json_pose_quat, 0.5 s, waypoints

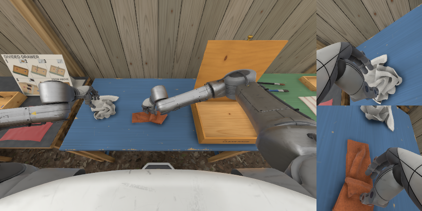R 502 49 57, -5 -23 -97, 46 86 -23, 44, tips 14 21 134, 25 81 135, 7 81 136, -11 81 131. L 489 364 197, 0 0 -100, -99 -11 0, 41, tips 14 -22 134, 25 -79 135, 6 -79 135, -11 -80 131. Base. Head 0 55. Camera 128 3 685, 57 0 -82, 0 -100 0
{"right": {"position": [0.502, 0.049, 0.057], "rotation": [0.002, 0.239, 0.963, -0.121], "gripper": 0.044, "thumb": [0.014, 0.021, 0.134], "index": [0.025, 0.081, 0.135], "middle": [0.007, 0.081, 0.136], "ring": [-0.011, 0.081, 0.131]}, "left": {"position": [0.489, 0.364, 0.197], "rotation": [0.002, -0.746, 0.666, 0.000], "gripper": 0.041, "thumb": [0.014, -0.022, 0.134], "index": [0.025, -0.079, 0.135], "middle": [0.006, -0.079, 0.135], "ring": [-0.011, -0.080, 0.131]}, "base": [0.000, 0.000, 0.000], "head": [0.000, 0.960]}

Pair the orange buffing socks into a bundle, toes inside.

{"right": {"position": [0.494, 0.013, 0.086], "rotation": [0.010, 0.261, 0.965, 0.015], "thumb": [0.013, 0.020, 0.134], "index": [0.025, 0.081, 0.136]}, "left": {"position": [0.489, 0.364, 0.198], "rotation": [0.001, -0.744, 0.668, 0.001], "gripper": 0.042, "index": [0.025, -0.080, 0.135]}, "base": [0.000, 0.000, -0.001], "head": [-0.007, 0.960]}
